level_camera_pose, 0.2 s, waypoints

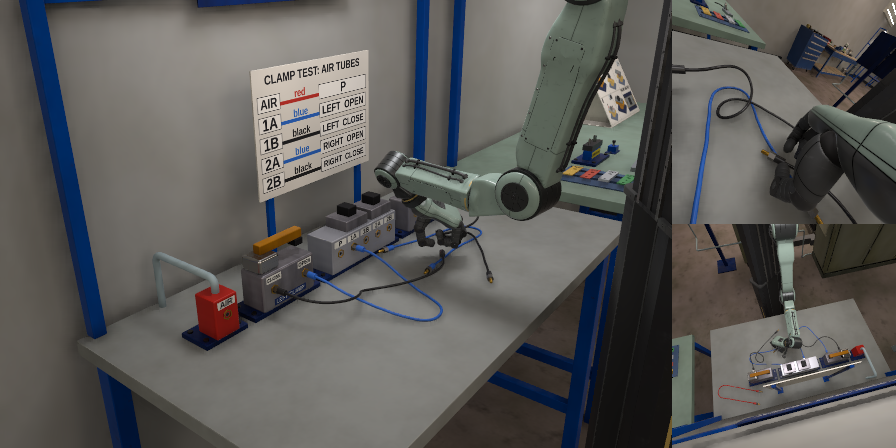R 246 657 1427, 0 99 16, 100 0 -2, 10, tips 22 36 129, 24 77 130, 8 53 90, -14 48 80. Base. Camera 689, -1 38 92, 100 2 0
R562664607500599516600500498010t500500500i500500500m500500500r500500500 B500500500

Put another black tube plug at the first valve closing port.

R561664606500599515600500497010r500500501
